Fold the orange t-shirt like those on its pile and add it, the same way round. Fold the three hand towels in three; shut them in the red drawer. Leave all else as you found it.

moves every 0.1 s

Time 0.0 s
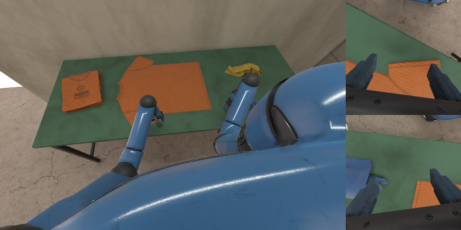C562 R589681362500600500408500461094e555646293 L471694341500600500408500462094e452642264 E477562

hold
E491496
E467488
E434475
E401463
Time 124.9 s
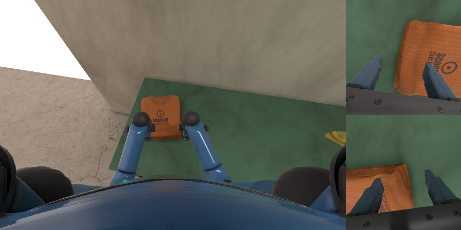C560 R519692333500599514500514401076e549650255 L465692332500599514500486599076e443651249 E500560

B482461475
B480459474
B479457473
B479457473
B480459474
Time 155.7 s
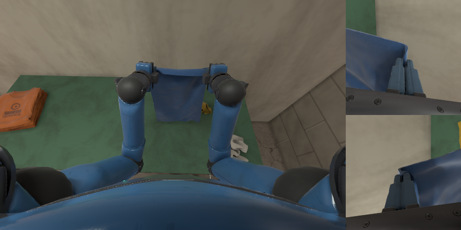C560 R537602366497547588502588453003e546645278 L479602368515547587508412546006e456644281 E500560

hold
hold
hold
hold
hold
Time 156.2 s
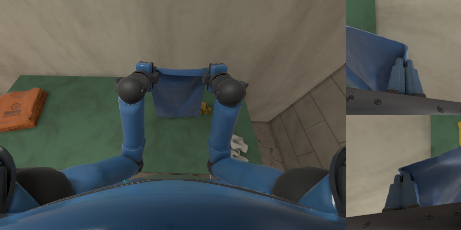C560 R537602367497547588502588453003e546645279 L479602368515547587508412546006e456644281 E500560

hold
hold
hold
hold
hold
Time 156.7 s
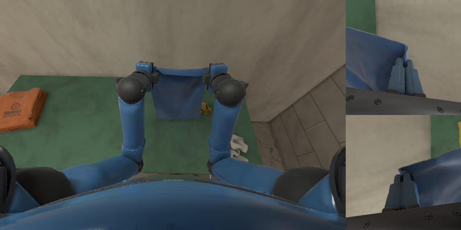C560 R537602367497547588502588453003e546645279 L479602368515547587508412546006e456644281 E500560

hold
hold
hold
hold
hold
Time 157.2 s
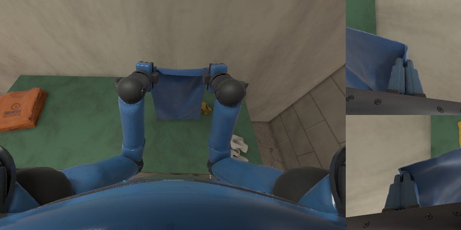C560 R537602367497547588502588453003e546645279 L479602368515547587508412546006e456644281 E500560

hold
hold
hold
hold
hold
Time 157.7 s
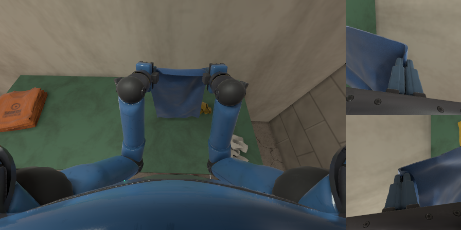C560 R537602367497547588502588453003e546645279 L479602368515547587508412546006e456644281 E500560

hold
B500505500
B499512499
B499520499
B499528499
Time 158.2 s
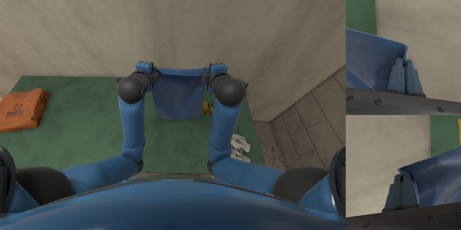C560 R536602367497547588501588453003e546645279 L478602368515547587508412546006e456644281 E500560

B499535498
B498541497
B498546497
B498551497
B498554497
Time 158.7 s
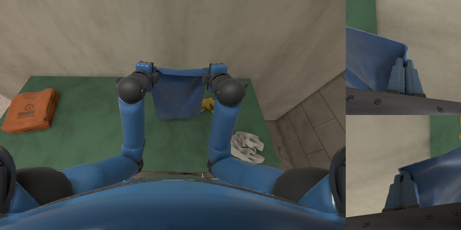C560 R537602367497547588501588453003e549645279 L479602368515547587508412546006e459644281 E500560

B498556497
B498557497
B498557497
B498556497
B498553497
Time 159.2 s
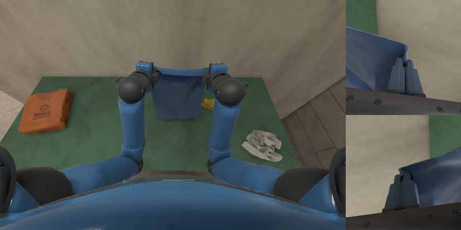C560 R537602367497547588502588453003e550645279 L479602368515547587508412546006e460644281 E500560

B498550497
B498545497
R502500500 B498540498
B498534498
B499527499
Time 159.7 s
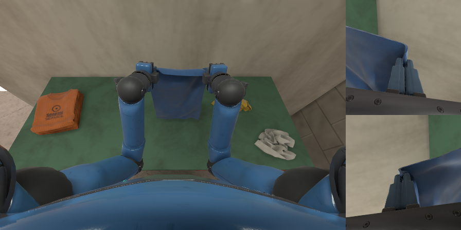C560 R537602367497547588502588453003e549645279 L479602368515547587508412546006e459644281 E500560

B499519499
B500511499
hold
hold
hold
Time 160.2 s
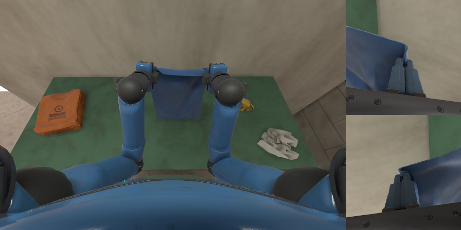C560 R537602367497547588501588453003e546645278 L479602368515547587508412546006e456644281 E500560

hold
hold
hold
hold
hold
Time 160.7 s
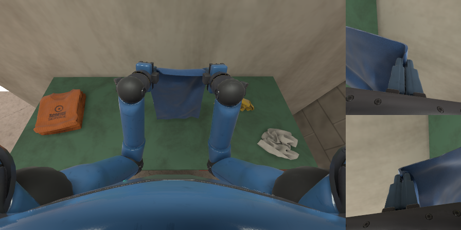C560 R537602367497547588502588453003e547645279 L479602368515547587508412546006e457644281 E500560

hold
hold
hold
hold
hold
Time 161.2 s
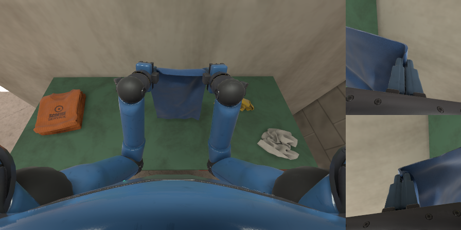C560 R537602367497547588502588453003e546645279 L479602368515547587508412546006e456644281 E500560

hold
hold
hold
R500500503 L500500503
R497500522500500499500 L496500521500499501500
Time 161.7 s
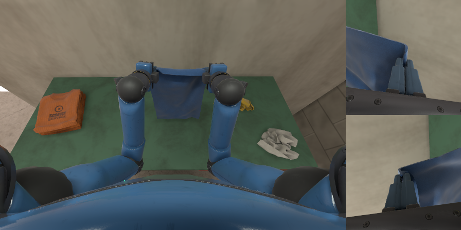C560 R536602368497547588502588453003e546645279 L479602370515547587508412546006e456644281 E500560

R493501542 L493500540500498503500
R491502551499500499500 L491502548499497504500
R492503550499500498500 L491503548499497503500
R494503544 L493503542500497503500
R494503537500500499500 L494503535500497504500
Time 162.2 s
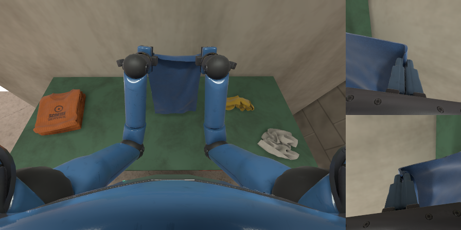C560 R533604393498549587504587451003e544639292 L475604393508549587511413548006e457638293 E500560

R495502528500500498500 L495503526500497504500
R497502522500500498500 L496503520500497503500
R498504516500500499500 L497504515500497503500
R498506511499500499500 L498505510499497503500
R499507505498500499500 L499506505499498502500
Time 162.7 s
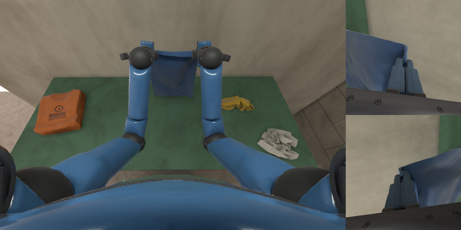C560 R531606404500550586506586450003e542635299 L473606403500550586514414550006e458634299 E500560

R500507500498500499500 L500508501498499501500
R500509498498500500500 L500510498498500500500
R500511497498500500500 L500511497498500500500
R500512497498500500500 L499512497498500500500
R500512498497500500500 L500512498497500500500
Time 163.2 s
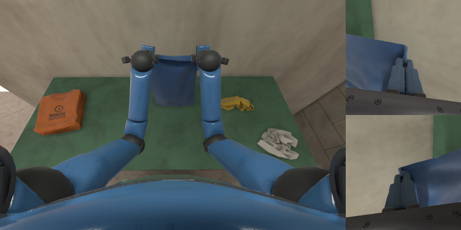C560 R531612403500554584507584446003e542636298 L473612403500554584514417553006e458636298 E500560

R500513497497500500500 L500513497497500500500
R500513495497500500500 L500513496497500500500
R500512491497500500500 L500512491497500500500
R500510487497500500500 L500510486497500500500
R500510481496500500500 L500510481496500500500
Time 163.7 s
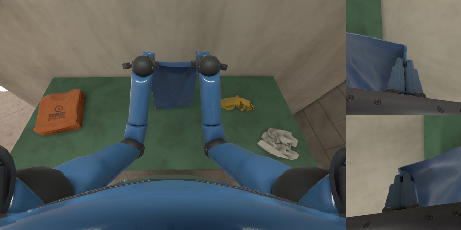C560 R531619398500559581506581441003e543638294 L473619398500559581514420558006e457638294 E500560

R500511477496500499500 L500511477496500500500
R500512475496500499500 L501511476496500500500
R500513475496500500500 L501512475496500500500
R501513476496500500500 L500513476496500500500
R501514477495500500500 L500514477496500500500
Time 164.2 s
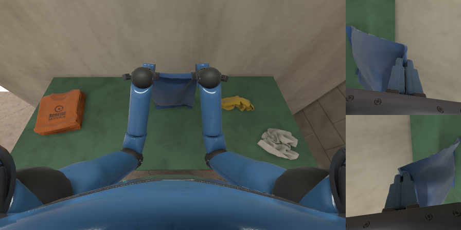C560 R531626385500565576507576436003e544643285 L473626385500565576514424564006e456642286 E500560

R500515477494500500500 L500516477495500500500
R500516476494500500500 L500517476494500500500
R500517476495500500500 L500517476494500500500
R500517475495500500500 L500517475495500500500
R500518474494500500500 L500518474495500500500
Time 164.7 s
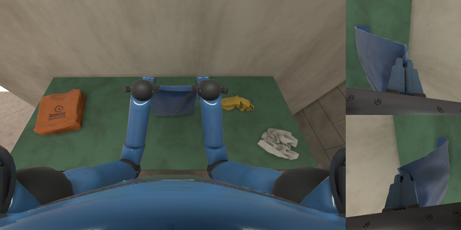C560 R531635372500572570507569428003e546647275 L473636372500572570514431571006e454646276 E500560

R500518474494500500500 L500518474495500500500
R500519475495500500500 L500519475494500500500
R500520475495500500500 L501519475494500500500
R500520474494500500500 L501519475495500500500
R501519474494500500500 L500519474495500500500
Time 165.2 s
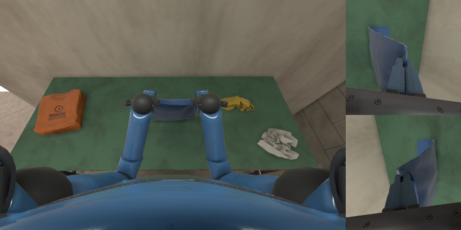C560 R531646358500578562507562422003e548649263 L473646358500578562514438577006e450649264 E500560

R501519475494500500500 L500520474494500500500
R500520475494500500500 L500520475494500500500
R500520475494500500500 L500520476494500500500
R500520475493500500500 L500520476493500500500
R500521476493500500500 L500521475493500500500
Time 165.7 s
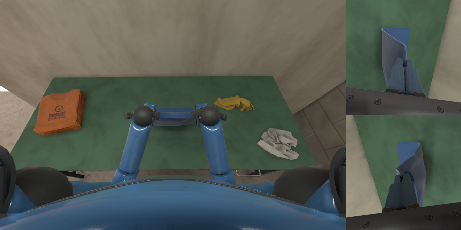C560 R531657344500585553507552415003e552651251 L473657344500585553514448584006e446651253 E500560

R500521476493500500500 L500521475493500500500
R500521475493500500500 L501521476493500500500
R500521475493500500500 L501521476493500500500
R500522476493500500500 L500522475493500500500
R500522476492499500500 L500522475493500500500
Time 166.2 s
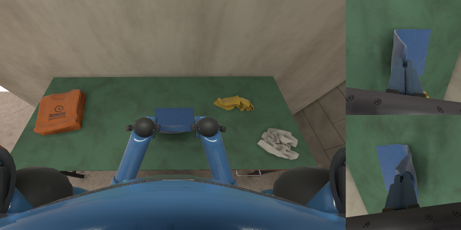C560 R531669331500591541507541409003e556650240 L473669331500591541514459590006e441650243 E500560

R500522475492499500500 L500522476493500500500
R500522475493500500500 L500522476493500500500
R500523476493500500500 L500523475493500500500
R500523476493500500500 L500523475493500500500
R500523475493500500500 L500523476493500500500
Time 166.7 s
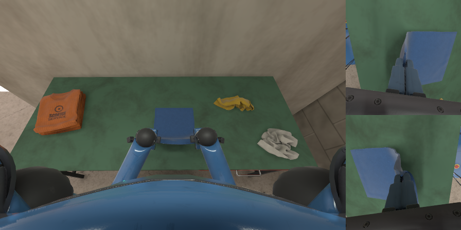C560 R531682318499596529507529405003e560648231 L473682317499596529514471595006e436649234 E500560

R501522477494500500500 L500522478493500500500
R500513486496500500500 L500514486
R500504495
hold
hold
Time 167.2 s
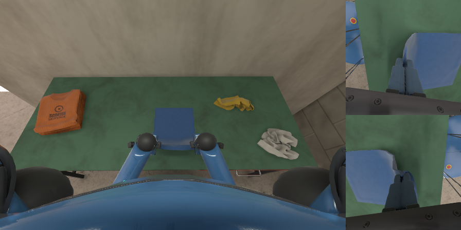C560 R531687312499597524507524403003e562647227 L473687313499597525514476596006e434648231 E500560

hold
hold
hold
R499500500
R499500500
hold
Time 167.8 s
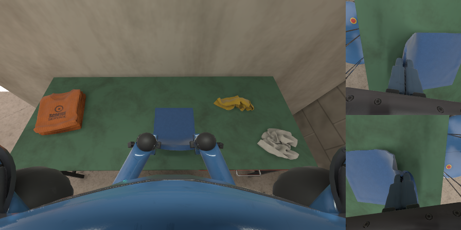C560 R531687313499597524507524403003e562647227 L473687313499597525514476596006e434648231 E500560

hold
hold
hold
R500500485498501500500 L500500485498499499500
R499500472496501500500 L500500472496497499500
R499500471495501500500 L499500471495497499500
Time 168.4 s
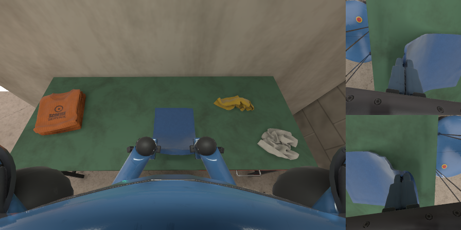C560 R530687306500598522506522403003e565646223 L473687306500598522512478597006e431647228 E500560

R500500476495502500500 L499501477495497499500
R500501484495502500500 L500501485495497500500
R500503492495501501500 L500502492495497500500
R499506501495501501500 L500506500495498499500
R500509506495500500500 L500510505495500500500
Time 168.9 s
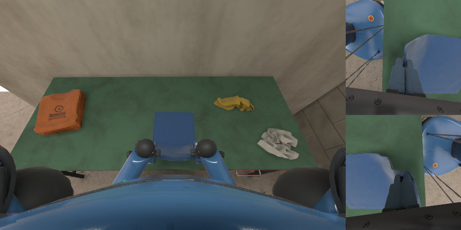C560 R530689300499599512504512401003e566645222 L473689300500599512507488599006e430646227 E500560

R500514510495500500500 L500514510495500500500
R500517512495500500500 L500517513495500500500
R500519514494500500500 L499519514494500500500
R500520516493500500500 L499520516493500500500
R500522519492500499500 L500522519493500500500
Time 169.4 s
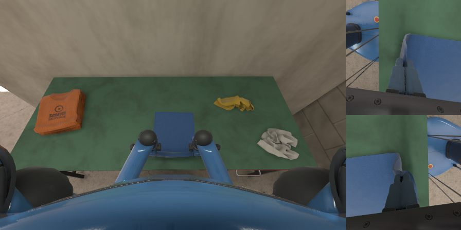C560 R530699308499600501504501400003e559649231 L473699308500600500507500600006e437649235 E500560

R499523520492500499500 L500523521493500500500
R499523521493500500500 L500523521493500500500
R500523521493500500500 L500523521492500500500
R500523521491500500500 L500523521491500500500
R500523521489500500500 L500523521490500500500
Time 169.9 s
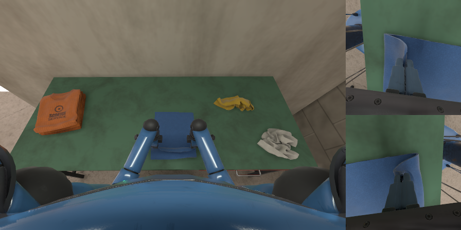C560 R530711318500599486504486401003e552651249 L473711318500599486507514599006e445651251 E500560

R500522520489500500500 L499522520489500500500
R500520519489500500500 L499519518489500500500
R500516515491500500500 L500515515491500500500
R499512511493500500500 L500513512493500500500
R500510508494500500500 L500510508494500500500
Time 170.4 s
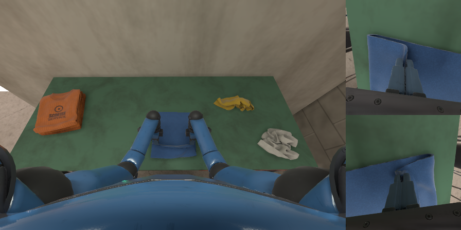C560 R530722327499594467504467406003e548648269 L472722327500594467507533594006e451648271 E500560

R500507506494500500500 L500507505494500500500
R500503503496500500500 L500503503
hold
L500500500
hold
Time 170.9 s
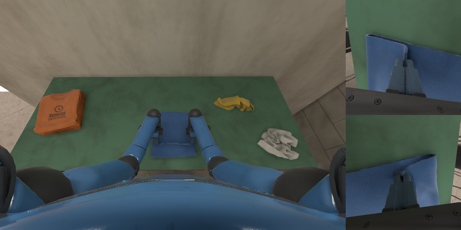C560 R530723329499593462504463407003e547646276 L472724329500593463507537593006e452646277 E500560

hold
R500500500
hold
hold
R500499500501500499500
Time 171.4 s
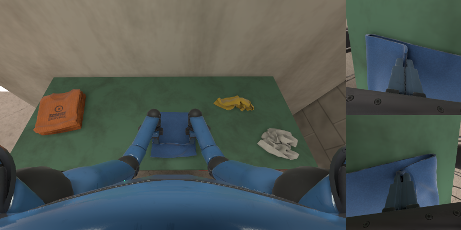C560 R530724329500593463504463407003e547646276 L473724329500593463507537593006e452646277 E500560

R502499500505501499500 L500499500505499500500
R504500500509502500500 L500499500509498501500
R504500500511502500500 L500499500511498501500
R503499500511502499510 L500500501511498501508
R501500501509501499500 L500500502509498500500
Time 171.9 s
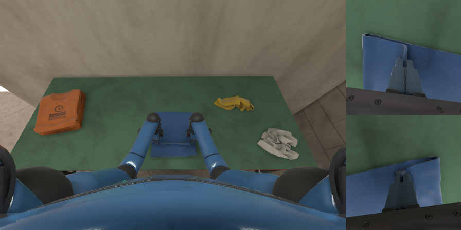C560 R531723329500598479501479402003e549649267 L473723330500598479503521598006e450649268 E500560

R500500503507501500523 L500500503507498500521
R500500505506500500500 L499500504507498500500
R500500505506500500518 L500500505507498500529
R500500506507500500500 L500499506506499501500
R500499507506500500506 L500499507506499501506
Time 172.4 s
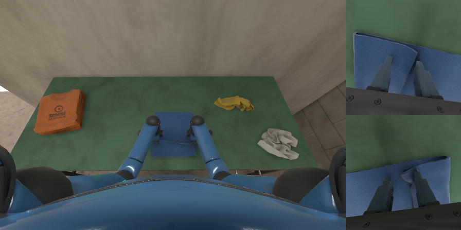C560 R532723332500600491500491400045e550650261 L473723332500600491500509600045e449650262 E500560

R500497510505500500500 L500498511505499500500
R500496516504500500505 L499496516503500500505
R500494523503500500500 L498493522503500500500
R500493527503500500506 L498492526503500500506
R500491528503500500500 L498492529503500500500
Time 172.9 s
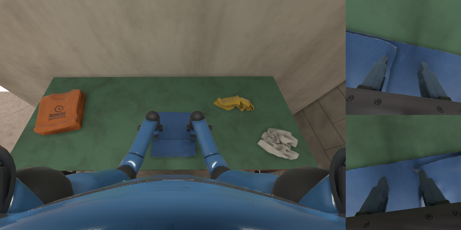C560 R532721341500600497500497400056e549649266 L472721341500600497500503600056e450649267 E500560

R500491528503500500500 L498491529503500500500
R499491527 L498491526
R499491525 L498491525
R500491524 L498491525
R500491524 L498491525
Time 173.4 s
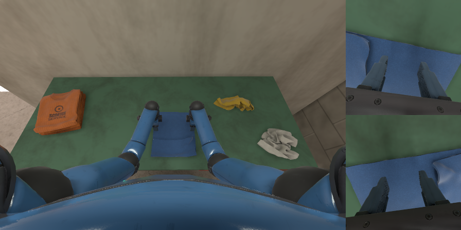C560 R532716357500600500500500400056e547646279 L471716358500600500500500600056e452645280 E500560

R499491524 L498491525
R499491525 L498491525
R499491525 L498490525
R499490524 L498490525
R499490524 L498490526
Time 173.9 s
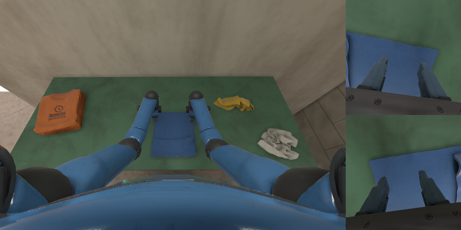C560 R531711370500600500500500400056e545639292 L470711370500600500500500600056e454639293 E500560

R499490524 L498490526
R499490524 L498490526
R499490523 L498491524
R500494514 L499493514
L500497504
